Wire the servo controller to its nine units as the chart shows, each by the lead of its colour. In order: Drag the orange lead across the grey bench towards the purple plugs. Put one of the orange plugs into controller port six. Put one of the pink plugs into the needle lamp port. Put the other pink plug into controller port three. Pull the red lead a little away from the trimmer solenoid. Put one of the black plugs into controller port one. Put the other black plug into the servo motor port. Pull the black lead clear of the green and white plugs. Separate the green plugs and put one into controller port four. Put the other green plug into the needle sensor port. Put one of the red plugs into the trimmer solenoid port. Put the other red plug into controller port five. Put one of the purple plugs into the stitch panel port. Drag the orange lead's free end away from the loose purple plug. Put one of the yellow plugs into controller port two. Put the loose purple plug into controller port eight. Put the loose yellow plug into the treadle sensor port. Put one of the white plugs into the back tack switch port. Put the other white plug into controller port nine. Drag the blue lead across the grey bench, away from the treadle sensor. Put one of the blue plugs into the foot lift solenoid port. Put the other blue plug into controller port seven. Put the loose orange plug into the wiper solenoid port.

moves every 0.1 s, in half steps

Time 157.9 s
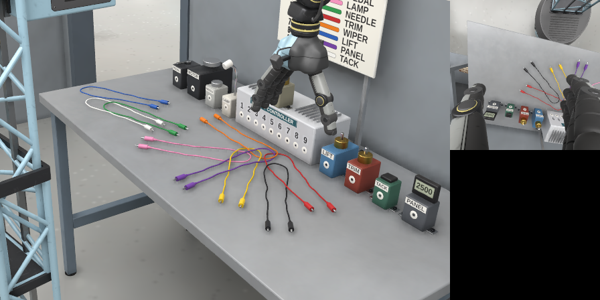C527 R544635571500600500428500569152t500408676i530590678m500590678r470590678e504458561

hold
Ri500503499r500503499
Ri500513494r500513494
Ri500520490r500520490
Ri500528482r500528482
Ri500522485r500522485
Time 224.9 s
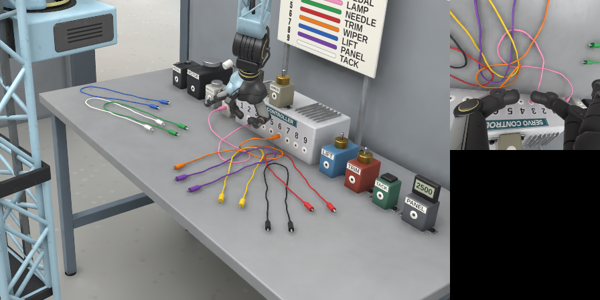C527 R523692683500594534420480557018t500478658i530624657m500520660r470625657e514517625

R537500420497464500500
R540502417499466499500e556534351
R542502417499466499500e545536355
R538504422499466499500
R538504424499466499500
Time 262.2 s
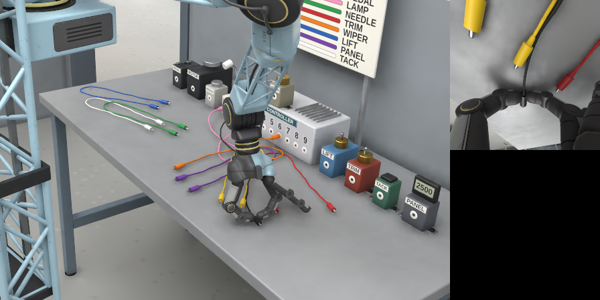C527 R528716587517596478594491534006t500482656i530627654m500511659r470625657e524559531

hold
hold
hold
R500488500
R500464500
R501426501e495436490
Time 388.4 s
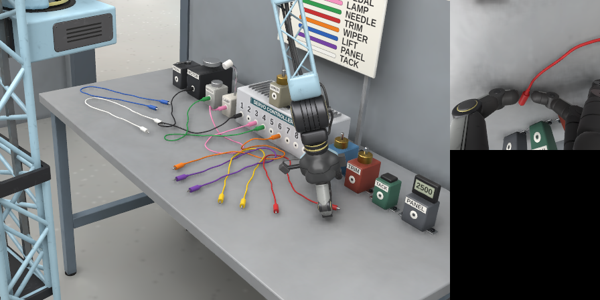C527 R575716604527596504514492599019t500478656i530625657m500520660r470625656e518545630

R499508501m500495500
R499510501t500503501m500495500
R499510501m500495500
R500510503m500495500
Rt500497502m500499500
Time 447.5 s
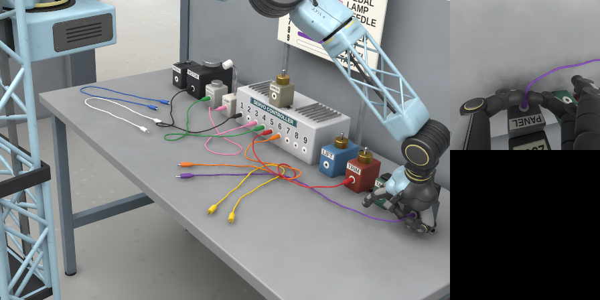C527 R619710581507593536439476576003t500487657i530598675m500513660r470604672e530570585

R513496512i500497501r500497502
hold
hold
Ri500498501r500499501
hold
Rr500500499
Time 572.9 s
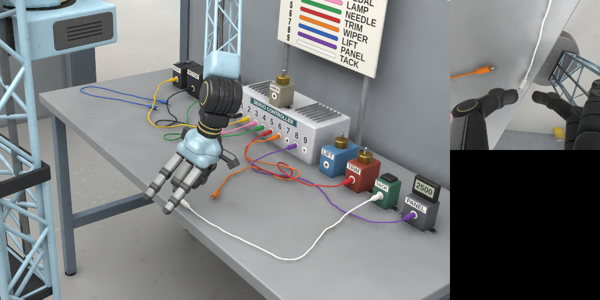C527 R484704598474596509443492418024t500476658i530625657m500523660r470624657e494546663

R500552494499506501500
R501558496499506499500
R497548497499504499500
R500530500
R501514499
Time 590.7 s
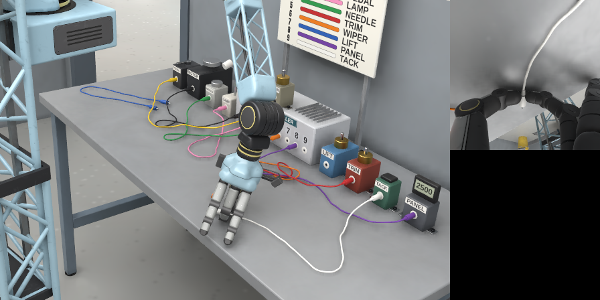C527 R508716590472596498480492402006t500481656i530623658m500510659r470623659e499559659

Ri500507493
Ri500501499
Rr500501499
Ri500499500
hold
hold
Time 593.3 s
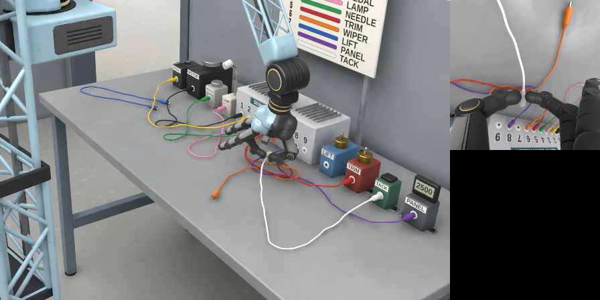C527 R536698637489595528411478540005t500481657i530619662m500510659r470626656e494537662

R535510569502566504500
R539514573502562504500
R548518573503554503500
R554524565501536501500e499528507
R557528554501518499500
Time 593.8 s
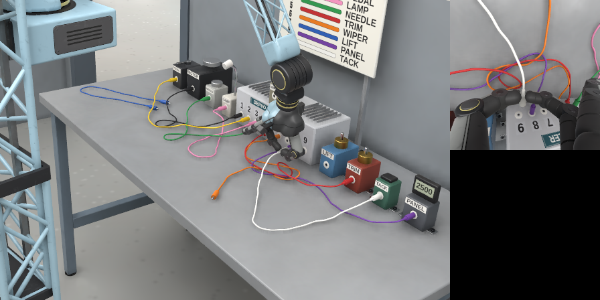C527 R548703655499595531439475575005t500481657i530619662m500510659r470626656e493539663

R544524537501506499500
R528516523
R515506508
hold
R500500500
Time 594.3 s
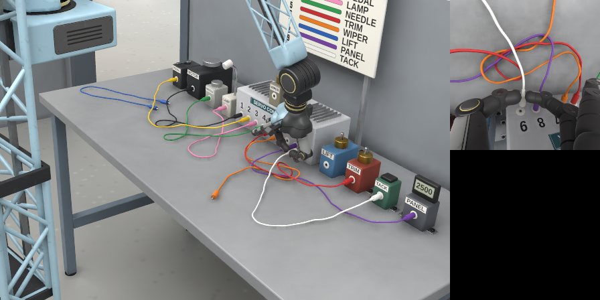C527 R554706659500595531440475576005t500481657i530619662m500510659r470626656e494544663

hold
R501500501
R507506504499500501500
R513510506
R515508508497500500500
R513502509
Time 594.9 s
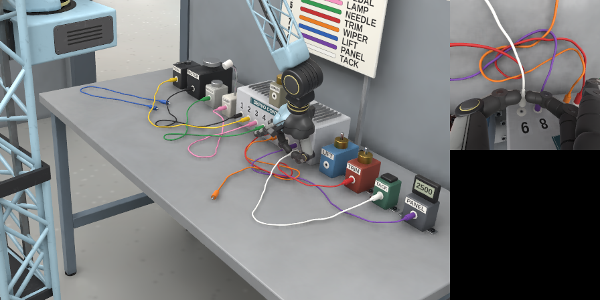C527 R556708660500595530440476576005t500481657i530619662m500510659r470626656e494546663

R509498508
R506500503
hold
hold
hold
R503500503
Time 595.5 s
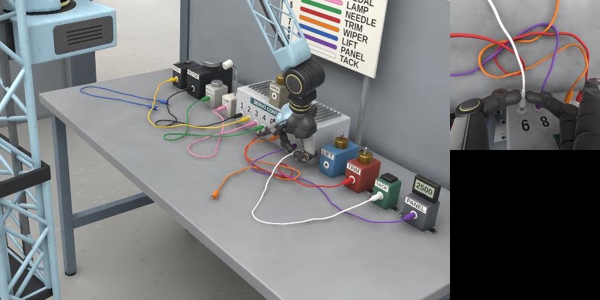C527 R557707662500595530440476576005t500481657i530619662m500510659r470626656e494547663

R504502504
R504502504
R504502504
R504500504
R504500504
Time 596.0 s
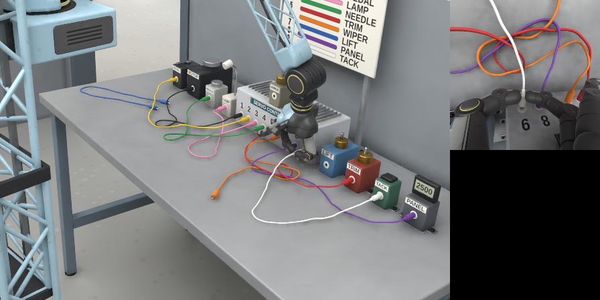C527 R558708663500595530440476576005t500481657i530619662m500510659r470626656e494548663

R506498505
R507496507500498500500
R510496509501494499500
R512496514504490496500
R514498515504492496500
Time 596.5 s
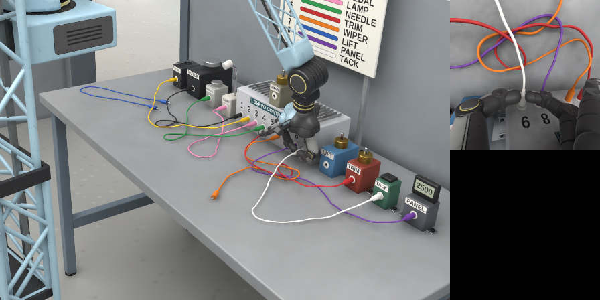C527 R560708664500595530437476574006t500481657i530619662m500510659r470626656e494548663

R515496516503494497500
R515496516
hold
Rm500486492
hold
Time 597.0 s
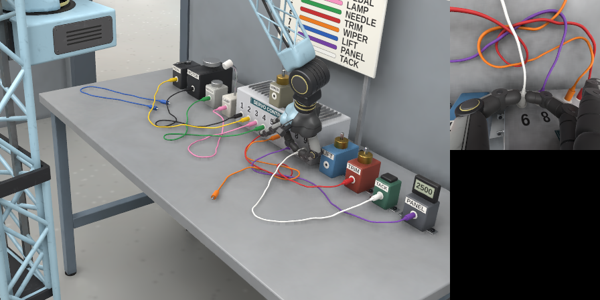C527 R561708664500595531435476572006t500481657i530619662m500510659r470626655e495549663

R506498511t500511494i500504496m500489494
R503498505t500504498i500502499m500496498
R500498500t500499500i500501500m500499500
R499500499m500500499
R497498497t500498500m500500499
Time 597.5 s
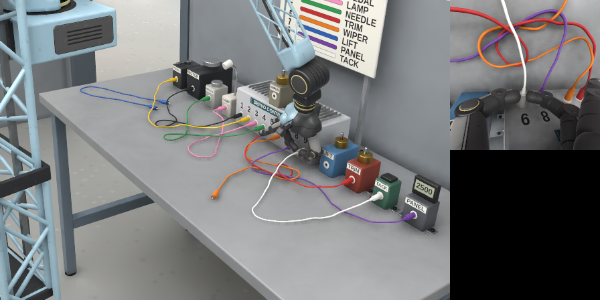C527 R561707664500595532434476572008t500480658i530619662m500511660r470626655e495548663

R493486496m500501500
R485466489t500496500m500503500
R469442478t500494500i500503498m500509500
R449428473t500494500i500504496m500510500r500499501
R426442498500508500500t500497500i500505495
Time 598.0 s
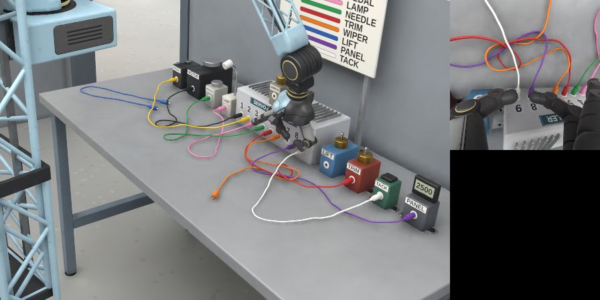C527 R553695660501595532435477572022t500474658i530620661m500519659r470626656e492537663

R408464533499518499500t500500501
R400484563499524499500t500501500i500503497r500499501e421454552
R401492578497526497500i500502498e411464557
R404498580497526497500t500501500e411472554
R405498581497526497500e409474550
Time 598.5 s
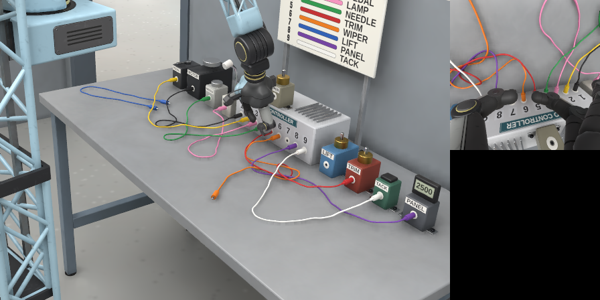C527 R528692677510595529452479585024t500475658i530624657m500522660r470625657e472524675

R407500583497526497500e410480546
R408500584499526499500e409482542
R411502584497526497500e410486537
R410502586496526499500e411488533
R410502588497526497500e416488527
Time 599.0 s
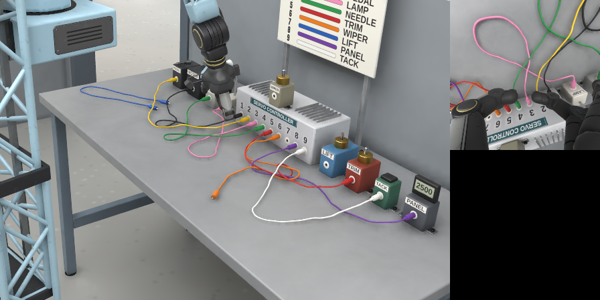C527 R505692699518596523474482595023t500475658i530624657m500522660r470625657e449520686

R411504587497526497500e422492524
R411504584496526499500e429494519
R411502587496526499500e434496516
R410504586497526497500e443500513
R412504585497526497500
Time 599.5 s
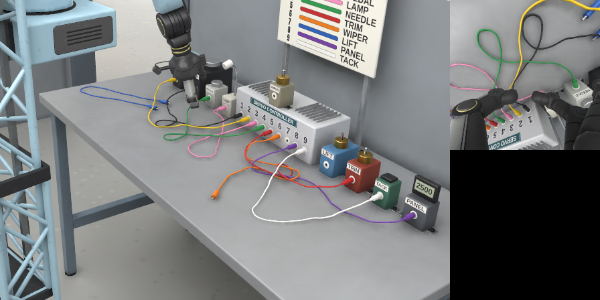C527 R482693722525596514498486599023t500475658i530624657m500522660r470625657e432518691

R411504584497526500500
R411504587497526500500e457516512
R412506585497526500500e461524513
R412508585496526499500e460532515
R411510584496526499500e458540516
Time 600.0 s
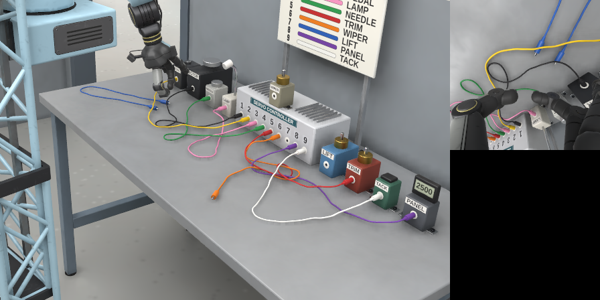C527 R459695744528596504522490597023t500475658i530624657m500522660r470625657e420523694

R412512583497524500500e458548516
R425518572499520499500e465552515
R439524558500516500500e472554513
R466528534500510500500
R485526514
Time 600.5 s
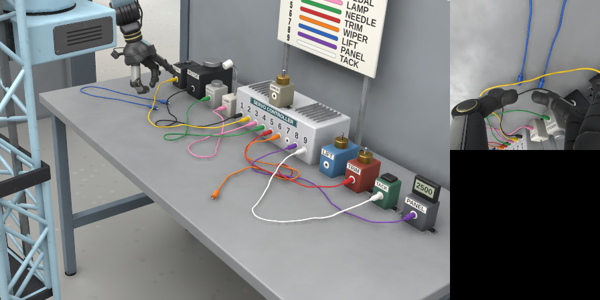C527 R444701758529596497537492593023t500475658i530624657m500522660r470625657e412537698

R499518501
R500506500501500501500
R501500499
hold
hold
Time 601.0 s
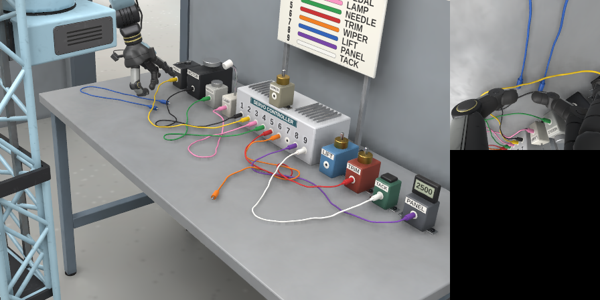C527 R444702759528596498537491593023t500475658i530624657m500522660r470625657e412539698

hold
hold
R501500499
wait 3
R489508503501504499500t500503500m500497500
R479518508501508499500t500502499i500500501m500497499r500499501
R467528510504512498500t500507497i500497503m500490496r500495504
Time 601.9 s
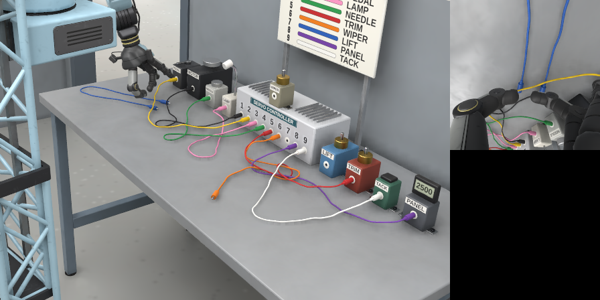C527 R441705759529596497540490591019t500477657i530625656m500520659r470624657e410541698

R464534513504514498500t500502500i500500501m500499500r500500499
R469542510504512498500t500502499i500498501m500496499r500499500
R481546510503508500500t500506498i500494505m500491497r500495504
R489540503503504500500t500499501i500501499m500501501r500502499
R497526500t500499501m500504502r500502499
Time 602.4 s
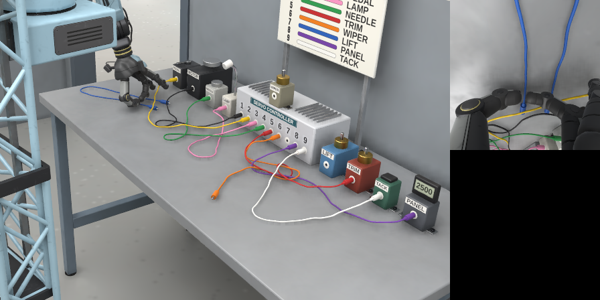C527 R435715762529596497548488587008t500481656i530621660m500513657r470622659e405552699

R500510500t500497502r500504497
R501504499500500500500m500504502
Rr500501499
hold
Rt500502501m500499500
Rt500504501m500495500
R500502500t500504501
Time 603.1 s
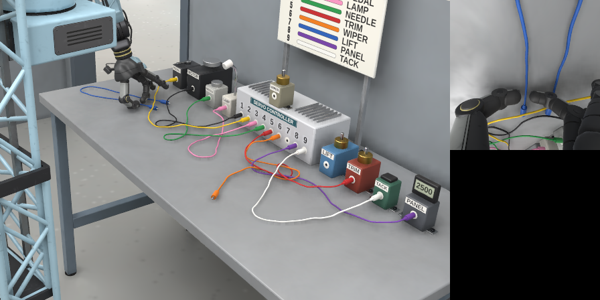C527 R435716761529596497548488587012t500482657i530624657m500517660r470625657e405554700

Rt500504501m500495500
R500500500t500503501m500495500
Rt500503501m500495500
Rt500503500m500495500
Rt500504500m500496500
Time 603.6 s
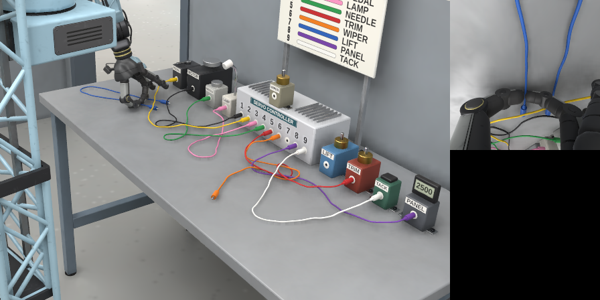C527 R435716762529596497548488587000t500487658i530624657m500510660r470625657e404554700

Rt500504500m500495500
R501498499t500504500m500495500
Rt500504500m500494499
Rt500505500m500495499
R496496502t500502498m500496497
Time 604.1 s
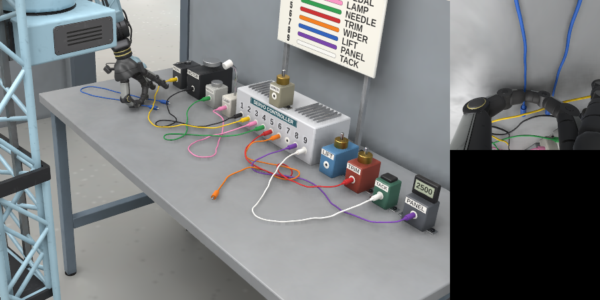C527 R435716761529596497548488587000t500489659i530624657m500508662r470625657e404553699

R488490505499498501500t500504497i500497503m500492495r500496504
R471488509497496500500t500505496i500493506m500490494r500493506
R457490509496494502500t500504498m500493496r500493506
R444496506496492502500i500492506r500493506
R442498496i500492506r500493505
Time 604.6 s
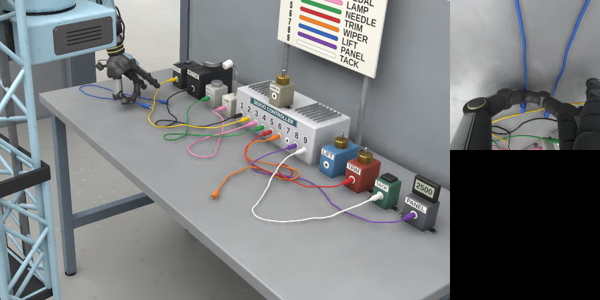C527 R427714763528596496544490589000t500489659i530617663m500507662r470618663e401553699

R441498485499498501500i500492505
R446498479i500493504r500498502
R455498481i500495503r500497502
R468500485r500496502
R481500491r500498501
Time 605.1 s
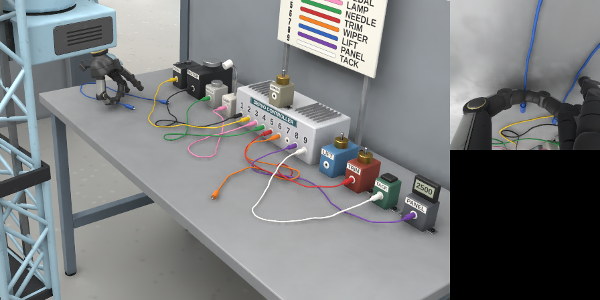C527 R414714759528596496543491590000t500489659i530608669m500507662r470611668e392550699

Rr500498501
Rr500498501
R500500500
hold
hold
